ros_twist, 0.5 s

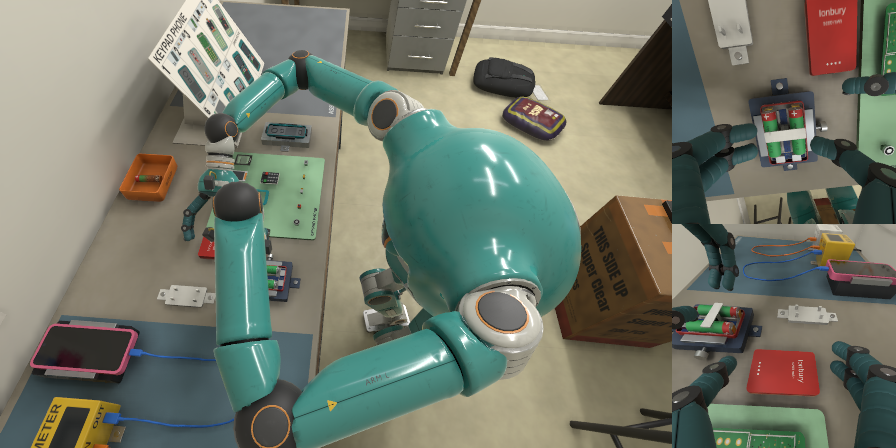R 522 -126 53, 22 76 -61, 97 -20 9, 104, tips 0 -61 145, 12 60 147, -12 60 147. L 442 -19 63, 5 -3 -100, -44 -90 1, 52, tips 0 35 132, 12 -34 133, -12 -34 133. Base. Camera 362 322 725, -14 -53 -84, -98 21 3

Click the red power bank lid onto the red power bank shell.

right_twist: {linear: {x: 0.000, y: 0.010, z: -0.055}, angular: {x: 0.00, y: 0.00, z: 0.00}}
right_gripper: {position: 0.104}
right_thumb: {thumb_x: 0.000, thumb_y: 0.000, thumb_z: 0.000}
right_index: {index_x: 0.000, index_y: 0.000, index_z: 0.000}
right_middle: {middle_x: 0.000, middle_y: 0.000, middle_z: 0.000}
left_twist: {linear: {x: 0.067, y: 0.116, z: 0.056}, angular: {x: -0.24, y: -0.53, z: 0.02}}
left_gripper: {position: 0.052}
left_thumb: {thumb_x: 0.000, thumb_y: 0.000, thumb_z: 0.000}
left_index: {index_x: 0.000, index_y: 0.000, index_z: 0.000}
left_middle: {middle_x: 0.000, middle_y: 0.000, middle_z: 0.000}
cmd_vel: {linear: {x: 0.000, y: 0.000}, angular: {z: 0.000}}
